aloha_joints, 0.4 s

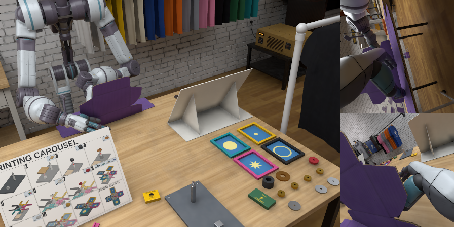R joints 40 17 -10 86 71 -52 17, 803 -92 69, 3 88 -47, 100 0 8, 106, tips 21 -9 152, 30 118 154, 6 118 154. L joints 30 21 -57 119 -41 -75 -8, 584 11 17, 68 60 -42, -67 74 -2, 85, tips 21 -6 153, 25 -112 154, 6 -111 154. Torso joints 520. Base. Camera 2092 -444 907, -74 43 -52, 52 85 -4
[0.525, 0.360, -1.001, 2.078, -0.712, -1.302, -0.145, 0.71, 0.021, -0.006, 0.153, 0.025, -0.112, 0.154, 0.006, -0.111, 0.154, 0.693, 0.303, -0.172, 1.494, 1.234, -0.913, 0.291, 0.89, 0.021, -0.009, 0.152, 0.030, 0.118, 0.154, 0.006, 0.118, 0.154, 0.520, 0.000, 0.000, 0.000]

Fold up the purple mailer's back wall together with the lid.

[0.535, 0.353, -0.996, 2.077, -0.688, -1.327, -0.176, 0.70, 0.021, -0.007, 0.153, 0.030, -0.110, 0.154, 0.006, -0.111, 0.154, 0.695, 0.320, -0.157, 1.481, 1.264, -0.924, 0.269, 0.81, 0.021, 0.001, 0.152, 0.030, 0.113, 0.154, 0.006, 0.114, 0.154, 0.520, 0.000, 0.000, 0.000]
